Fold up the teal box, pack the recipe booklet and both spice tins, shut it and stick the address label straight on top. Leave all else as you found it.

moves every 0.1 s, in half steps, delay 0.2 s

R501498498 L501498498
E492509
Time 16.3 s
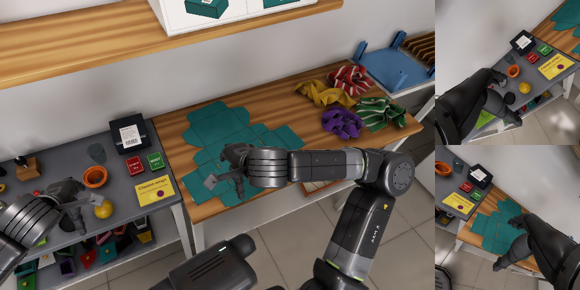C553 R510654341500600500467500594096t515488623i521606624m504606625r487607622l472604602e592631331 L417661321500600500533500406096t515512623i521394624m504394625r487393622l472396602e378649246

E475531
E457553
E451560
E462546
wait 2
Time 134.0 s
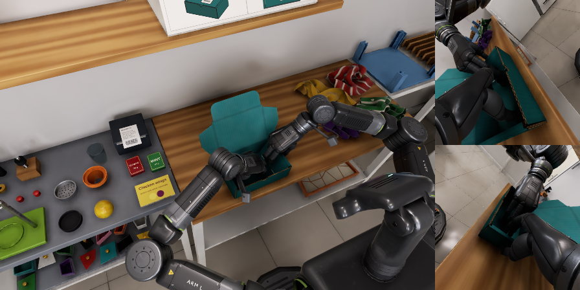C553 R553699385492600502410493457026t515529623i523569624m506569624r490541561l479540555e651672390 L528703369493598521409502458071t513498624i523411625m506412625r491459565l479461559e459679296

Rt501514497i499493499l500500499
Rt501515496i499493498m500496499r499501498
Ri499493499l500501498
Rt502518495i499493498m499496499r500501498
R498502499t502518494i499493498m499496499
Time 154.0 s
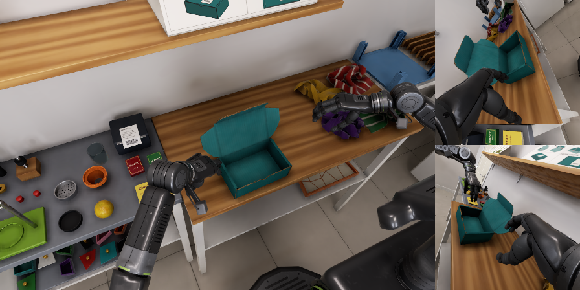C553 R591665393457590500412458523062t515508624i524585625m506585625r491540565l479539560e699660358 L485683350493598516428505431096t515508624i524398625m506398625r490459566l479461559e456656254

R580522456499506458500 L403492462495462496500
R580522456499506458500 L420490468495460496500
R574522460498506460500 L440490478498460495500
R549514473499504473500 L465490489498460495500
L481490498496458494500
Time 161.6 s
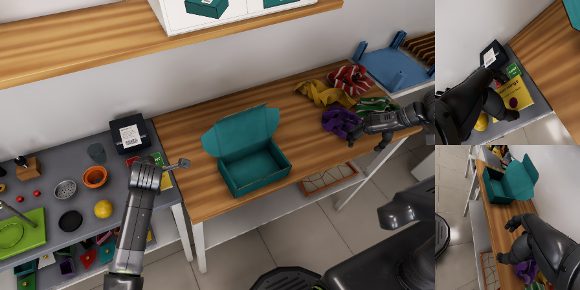C553 R616672380500600500404500529062t515508624i524585625m506585625r491540565l479539560e706655350 L452690358500600500539500408075t514498624i524409625m506408625r490457556l478459551e456657258

L510468507500536500500t503477500
L512462507500542500500
L512464507500544500500
L512464507500544500500
L512464507502542501500
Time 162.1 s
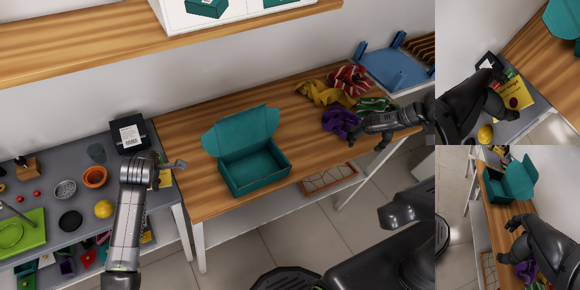C553 R616672380500600500404500529062t515508624i524585625m506585625r491540565l479539560e706655350 L453685360501600500516500401075t515498625i524409625m506408625r490457556l478459551e456656260

L514462508502544501500
L513464506500542500500
L513464506500542500500e504486532
L513464506500542500500
L514462508500544500500
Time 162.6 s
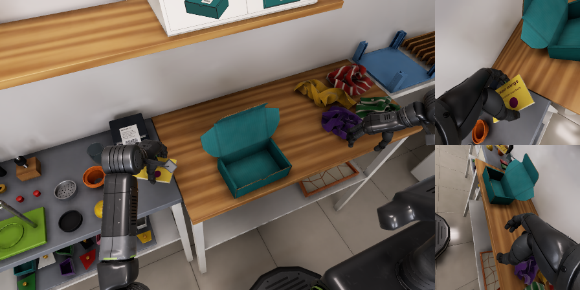C553 R616672380500600500404500529062t515508624i524585625m506585625r491540565l479539560e707655350 L456676362501600500476500403075t515498625i524409625m506408625r490457556l478459551e456655267

L531472494500542500500
L558486471500536500500
L584500451500532500500
L597504448500532500500
L601506457500534500500
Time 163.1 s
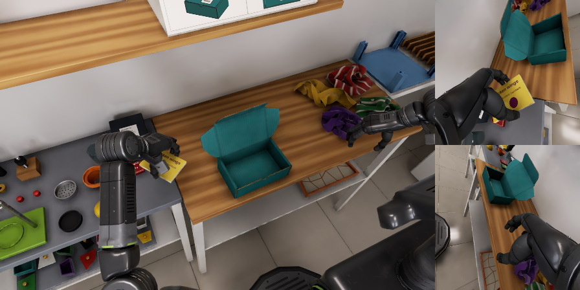C553 R616672380500600500404500529062t515508624i524585625m506585625r491540565l479539560e707654350 L467671358500600500446500416075t515498625i524409625m506408625r490457556l478459551e457654269

L606508472500536500500e499502497
L607510490498534499500
L607512509499532497500
L607512524499528497500
L604514532501526498500
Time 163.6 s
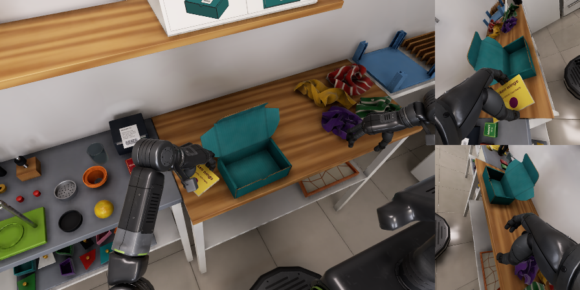C553 R616672380500600500404500529062t515508624i524585625m506585625r491540565l479539560e706655350 L492673353500600500424500435075t515498625i524409625m506408625r490457556l478459551e457655271

L601514533500522500500e519504571
L601518533500522500500e524502571
L601520533500520500500
L600524535501520498500
L589534545501514498500
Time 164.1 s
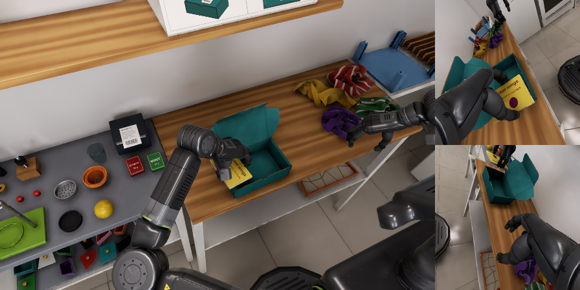C553 R616672380500600500404500529062t515508624i524585625m506585625r491540565l479539560e707654350 L517678362500600499413500451075t515498625i524409625m506408625r490457556l478459551e462657289

L572540561
L545534557
L521518531
hold
hold
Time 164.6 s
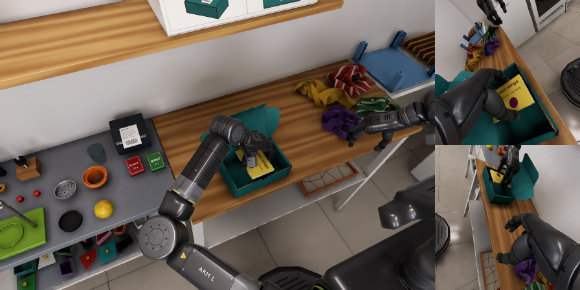C553 R617672380500600500404500529062t515508624i524585625m506585625r491540565l479539560e707654350 L533686374501600499410500457075t515498625i524409625m506408625r490457556l478459551e471661304

L497496497502500501500
L498500499
L500518500500498500500i498518499
L501538498501496498500e495514491
L500554496
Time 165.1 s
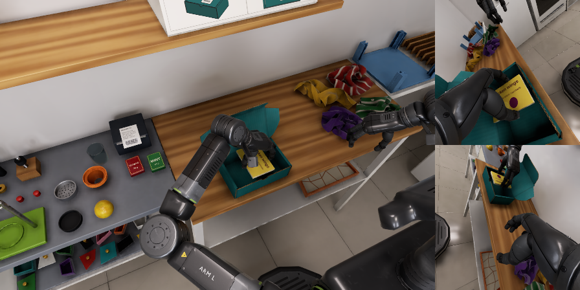C553 R616672380500600500404500529062t515508624i524585625m506585625r491540565l479539560e707654350 L533687374501600500410500457075t515498625i524409625m506408625r490457556l478459551e471661303

L499558497500498500500
L498554499
L497544503
L497532503
L497524501t501482500i499513500m500504499
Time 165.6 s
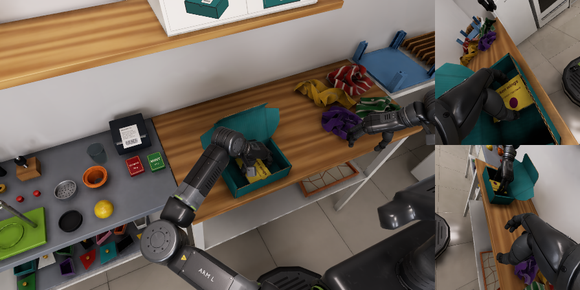C553 R616672380500600500404500529062t515508624i524585625m506585625r491540565l479539560e707655350 L533700374501600499411501455075t515499625i524410625m506408625r490457556l478459551e470667301

L501514498t500494500i500504500m500501500
Lt500501500i500499500m500499500
Lt500501500i500499500m500498501
Lt500501500i500498500m500497500
Lt500501500i500498500m500497500
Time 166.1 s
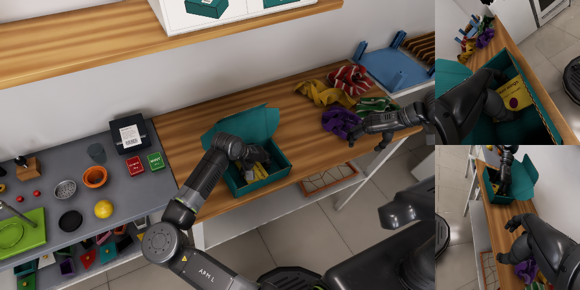C553 R616672380500600500404500529062t515508624i524585625m506585625r491540565l479539560e707655350 L533704374501600500411501455078t515501624i524408625m506408625r490457556l478459551e470669301

Lt500505500i500493500m500493500r500501501l500501501
L499500497t500506500i500493500m500491500r500501504l500501504
Lm500491500l500501503
Lm500493500r500501507l501501505
Ll501501504
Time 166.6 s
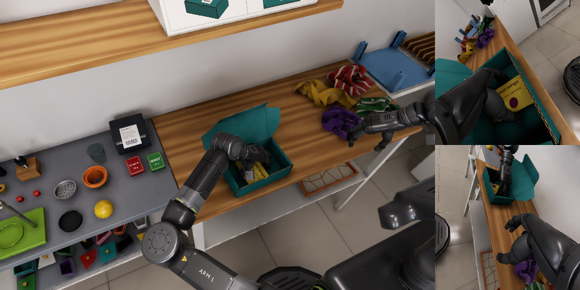C553 R616672380500600500404500529062t515508624i524585625m506585625r491540565l479539560e707655350 L533704374501600500411501455092t515507624i524400625m506400625r490459559l478460554e470669301

Lr500501505l501501504
Lm500498501r500500502
Lm500499501r500500501
Lm500500501r500500501l500500501
Lt500499500m500501500
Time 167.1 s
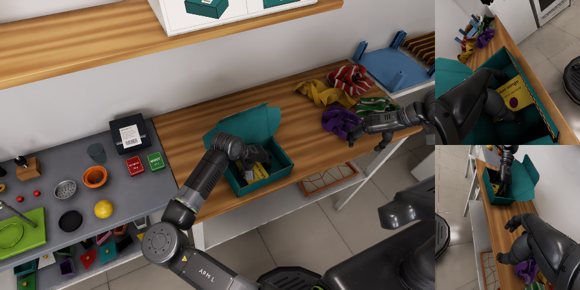C553 R616672380500600500404500529062t515508624i524585625m506585625r491540565l479539560e707655350 L533704375501600500411501455094t515508624i524400625m506397625r490460565l479461559e470669301

L499488497t500496501i499502501
L500466496t500492502i499504501m500504500r500500498l501500499
L500436496t500489502i499506501m500505500r500500497l501500497
L502412490e499454508
L498408475t500506498i500496499m500501500r500500502l500500501e491452496
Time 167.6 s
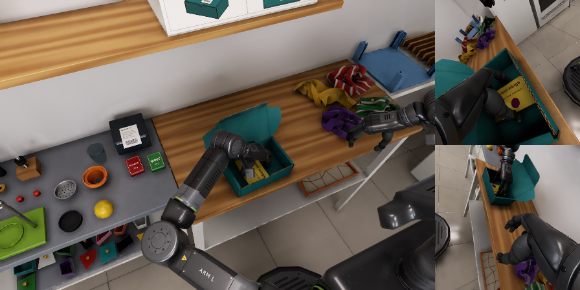C553 R616672380500600500404500529062t515508624i524585625m506585625r491540565l479539560e707655350 L533698374501600499411501455084t515500626i523404626m506400625r490460565l479461558e470666302

L489420454t500509498m500499500r500500502l500500502
L475442432r500500502
L464464417l500500501
L450476413500496500500t500495500i500506500m500506500
L440480417500490500500t500489500i500512500m500512500
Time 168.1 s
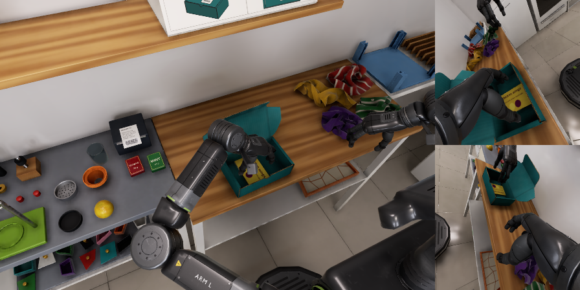C553 R616672380500600500404500529062t515508624i524585625m506585625r491540565l479539560e707655350 L529681363501600500411501455090t515506624i523400625m506401625r490460566l479461559e465659294

L430478424500486500500t500495501i500503501m500502500
L428480425498484499500t501485501i500507501m500507500r500500498l501500498e472486399
L427480427498484499500t500499500i500504500m500503500r500500501l501500500
L427478427500484500500t500501499i500501499r500500501
L429478428499484502500t500503499i500501499m500502500r500500501l500500501
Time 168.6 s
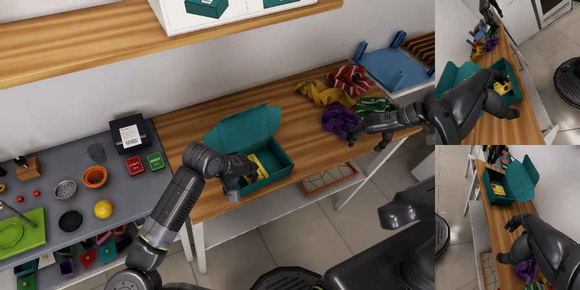C553 R616672380500600500404500529062t515508624i524585625m506585625r491540565l479539560e707654350 L513677344501600500416501445065t515491626i523411626m506411625r490460565l479461559e457657270

L429478428499484502500t500500499
L444484443499486502500t500493500i500504500m500504499r500500499
L468490469500492500500t501481499i500510500m500510499r500500497l500500498
Lt499500500i501500500m500499500r500500501l501500500
Lt500505500i500497500r500500501l500500501
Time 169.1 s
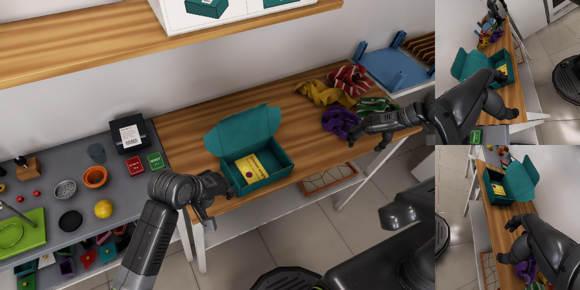C553 R616672379500600500404500529062t515508624i524585625m506585625r491540565l479539560e707654350 L498673329500600501423501436058t515488625i523415625m506416625r490460565l479461559e456655249

Li500495500l500500501
Lm500498500
hold
B500502499
B500508498
B501517495
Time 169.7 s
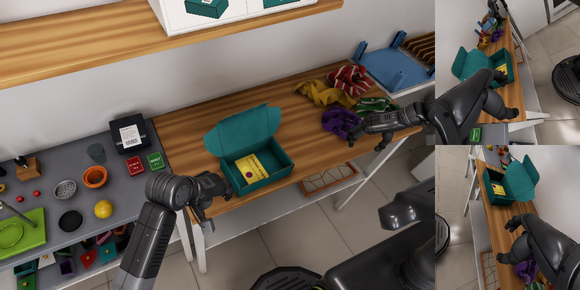C553 R616672379500600500404500529062t515508624i524585625m506585625r491540565l479539560e706654350 L498673330500600500423501436065t515493625i524413625m506413625r490460566l478461560e456655249

B501526492
B501535489
B501543487
B502550484
B503555482
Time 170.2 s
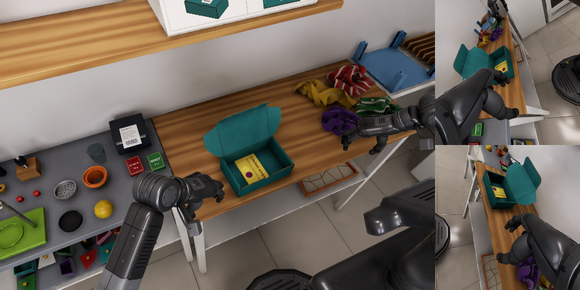C553 R608672374500600500405500532062t515508624i524585625m506585625r491540565l479539560e695655341 L489673328500600500422500438066t515493625i524413625m506413625r490460566l478461560e442655248

B503560481
B503565480
B503568478
B503568478
B503570478
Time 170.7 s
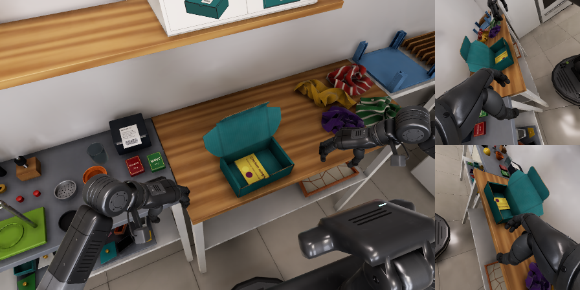C553 R586672363500600500408500538062t515508624i524585625m506585625r491540565l479539560e670654322 L464673324500600500417500444066t515493625i524413625m506413625r490460566l478461560e410655248

B503568479
B503566479
B503563480
B503559481
B502554483
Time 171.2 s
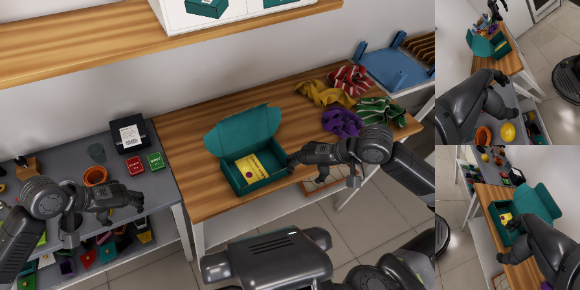C553 R559672350500600500411500545062t515508624i524585625m506585625r491540565l479539560e640654304 L434673322501600500413501450066t515493625i524413625m506413625r490460566l478461560e376655251

B502546485
B501540488
B501532490
B501523493
B501515495
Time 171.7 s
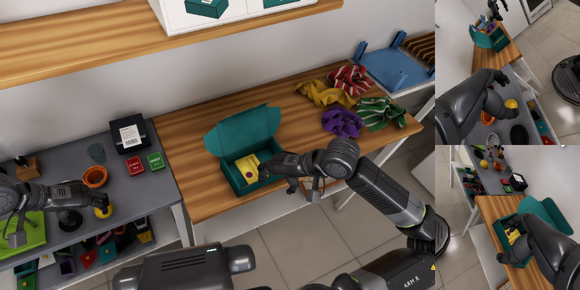C553 R539672344500600500414500550062t515508624i524585625m506585625r491540565l479539560e620654293 L413673322501600500411501455066t515493625i524413625m506413625r490460566l478461560e353655254

hold
hold
hold
hold
hold
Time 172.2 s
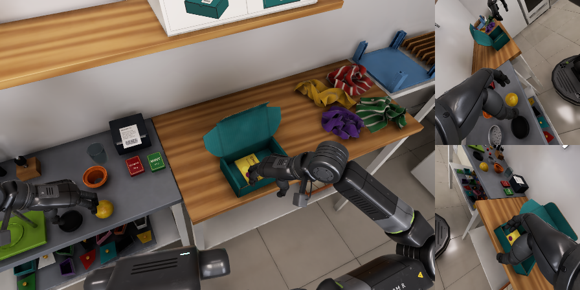C553 R536672342500600500414500551062t515508624i524585625m506585625r491540565l479539560e617654292 L410673322500600500410500456066t515493625i524413625m506413625r490460566l478461560e349655255

hold
hold
hold
R495498495
R463500480500504502500t500494500i500506500m500506500
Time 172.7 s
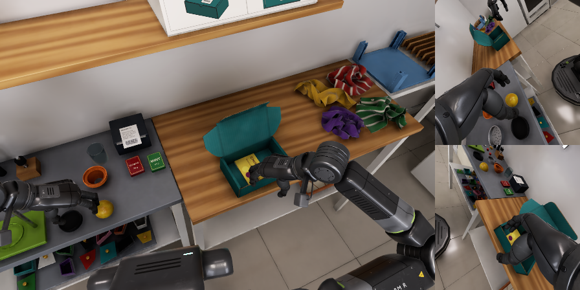C553 R536672342500600500414500551062t515508624i524585625m506585625r491540565l479539560e617654292 L409673322501600500410501456066t515493625i524413625m506413625r490460566l478461560e349655254

R425500461498508502500t500489500i500512500m500512500
R401502451497512504500t500489500
R395500450497512504500
R395502450497512504500
R394500452495512503500e422488603
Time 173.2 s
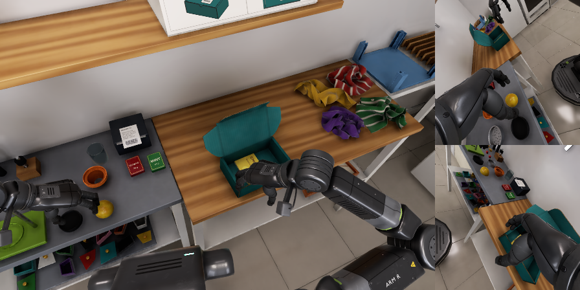C553 R522673335499600499417499556084t515497624i524597625m506596625r491540565l479539560e610656304 L410673322500600500410500456066t515493625i524413625m506413625r490460566l478461560e349655254

R396502454495514505500e411484599
R394502456495516505500
R394502456495518507500
R397502461495520507500
R408504481494524509500
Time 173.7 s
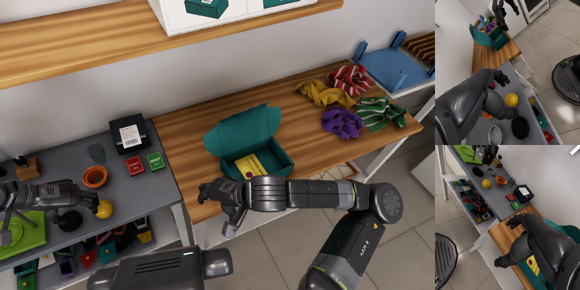C553 R496673324495600496424499565086t515496624i524597625m506597625r491540565l479539560e586652329 L410673323500600500410500456066t515493625i524413625m506413625r490460566l478461560e349654254

R420504507492528509500
R438504546492526509500
R448502581495520507500
R457500600497514506500e483512507
R458500607497512506500e479508507
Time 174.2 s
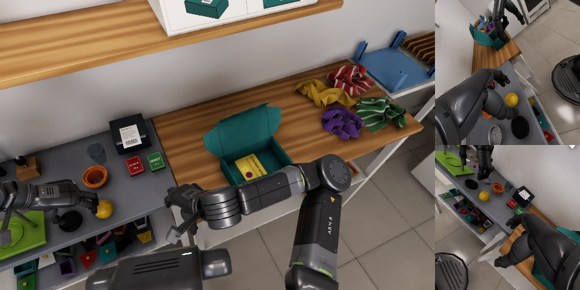C553 R474674326488599492439499579086t515496624i524597625m506597625r491540565l479539560e566651339 L409673322501600500410501456066t515493625i524413625m506413625r490460566l478461560e349654254

R460500607499512504500
R460500607499512504500
R462500607499510504500
R462500607497510506500
R464500608497512506500
